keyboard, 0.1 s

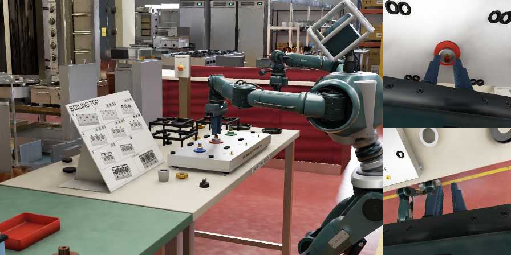R 399 352 2541, 0 100 1, 43 -1 90, 17. L 104 439 2261, 0 100 1, -53 1 -84, 27. Base. Camera 1362, 0 18 98, 100 0 0

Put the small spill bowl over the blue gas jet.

R> a2 w23 e2 j1 L> r18 s11 q7
